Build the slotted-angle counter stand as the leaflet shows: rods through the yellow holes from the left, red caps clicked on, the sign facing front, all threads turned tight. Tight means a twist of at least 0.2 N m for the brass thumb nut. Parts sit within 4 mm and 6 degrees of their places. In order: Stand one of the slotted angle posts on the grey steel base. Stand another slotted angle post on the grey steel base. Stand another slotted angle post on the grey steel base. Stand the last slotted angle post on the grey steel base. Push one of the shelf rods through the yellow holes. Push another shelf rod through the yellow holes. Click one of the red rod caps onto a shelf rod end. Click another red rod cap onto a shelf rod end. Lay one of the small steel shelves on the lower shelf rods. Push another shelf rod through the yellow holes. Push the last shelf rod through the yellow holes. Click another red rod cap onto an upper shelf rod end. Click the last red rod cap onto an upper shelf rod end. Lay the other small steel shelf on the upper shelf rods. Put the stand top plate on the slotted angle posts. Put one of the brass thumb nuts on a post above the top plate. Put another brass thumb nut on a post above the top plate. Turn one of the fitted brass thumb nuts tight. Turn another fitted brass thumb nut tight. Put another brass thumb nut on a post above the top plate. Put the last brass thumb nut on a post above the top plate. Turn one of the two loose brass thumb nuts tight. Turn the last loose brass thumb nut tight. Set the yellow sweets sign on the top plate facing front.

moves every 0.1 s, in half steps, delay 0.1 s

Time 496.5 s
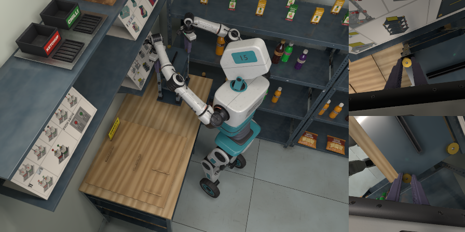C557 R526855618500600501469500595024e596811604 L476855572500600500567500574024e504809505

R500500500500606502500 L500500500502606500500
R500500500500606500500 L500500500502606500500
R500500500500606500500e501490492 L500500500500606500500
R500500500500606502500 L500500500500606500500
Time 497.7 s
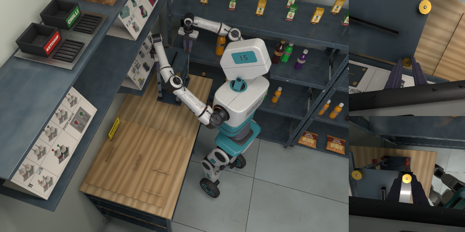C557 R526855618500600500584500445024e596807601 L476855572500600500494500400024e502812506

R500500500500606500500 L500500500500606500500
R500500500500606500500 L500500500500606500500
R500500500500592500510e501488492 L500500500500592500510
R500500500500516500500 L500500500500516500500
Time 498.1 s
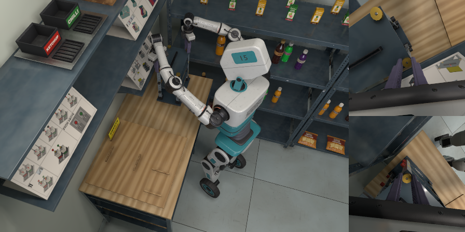C557 R526855618500600500521500402024e596806600 L476855572500600500426500433024e501813506

R500500500500434500500 L500500500500434500500
R500500500500400500500 L500500500500398500500
R500500500500394500500 L500500500500394500500e506490497
R502500500500392500500 L500500500500394500500
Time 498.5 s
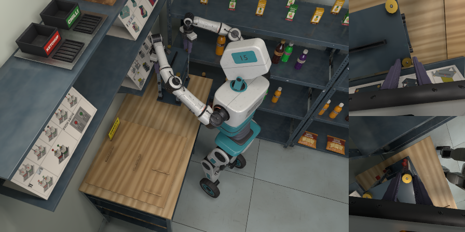C557 R526855618500600500575500434034e596807601 L476855572500600500481500402034e502812506

R502500500500392500500 L500498500500392500500
R500500500500394500500 L500500500500394500500
R498500500500394500500 L500500500500394500500
R500500500500394500500 L500500500500394500500
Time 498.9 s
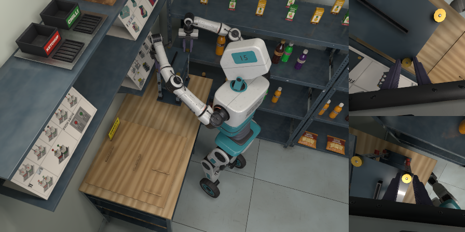C557 R526855618500600500599500511034e596809602 L476855572500600500559500419034e502811506

R500500500500394500500 L500500500500394500500
R500500502500394500500 L500500500502394500500
R500500500500394500500 L500500500500392500500
R500500500500394500500 L500500500500392500500e506490499
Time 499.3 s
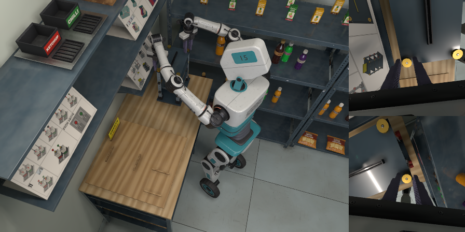C557 R526855618500600500560500580034e596810603 L476855572500600500599500489034e503811505

R500500502500394500500 L500500502500394500500
R500500500500394500500 L500500500500394500500
R500500500500392500500 L500500500500394500500
R500500500500392500500 L500498500500394500500
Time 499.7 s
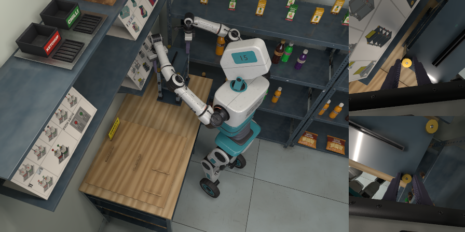C557 R526855618500600500481500598034e596812604 L476855572500600500576500565034e504809505

R500500500500394500500e502498500 L500498500500394500500
R500500500500394500500 L502500500500394500500
R500500500500394500500 L502502500500394500500
R500500500500394500500 L500500500500394500500
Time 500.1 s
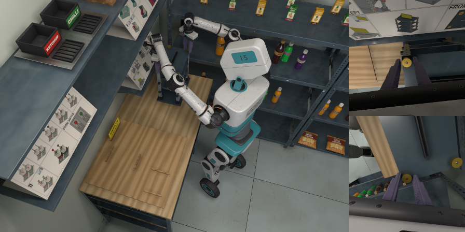C557 R526855618500600500415500553034e596812604 L477855572500600500504500600034e504808505

R500500500500394500500 L498498500500394500500e508490501
R500500500500394500500 L500498500500394500500
R500500500502394500500 L500500500500394500500
R500500500502394500500 L500502500500394500500
